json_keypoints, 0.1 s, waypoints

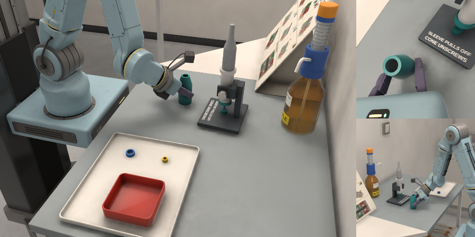R 467 -15 40, 59 49 -64, 65 -76 1, 46. Camera 664 -800 544, -22 78 -59, 96 28 0
{"arm": {"points": [396.7, -74.3, 116.5, 445.9, 10.1, 39.4, 488.6, -40.0, 39.9]}}

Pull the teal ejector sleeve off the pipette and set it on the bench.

{"arm": {"points": [396.4, -73.5, 116.7, 445.2, 12.3, 40.2, 489.7, -40.6, 40.5]}}
